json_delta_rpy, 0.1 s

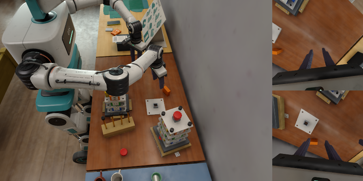R 573 -53 124, 16 9 -98, -37 93 2, 65. L 460 150 109, 0 0 -100, -69 72 0, 41. Base. Camera 391 -721 931, 5 61 -79, 100 -9 -1

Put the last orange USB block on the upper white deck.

{"right": {"position": {"x": 15.5, "y": 1.3, "z": -9.0}, "rotation": {"roll": -0.2, "pitch": -1.0, "yaw": 1.7}}}
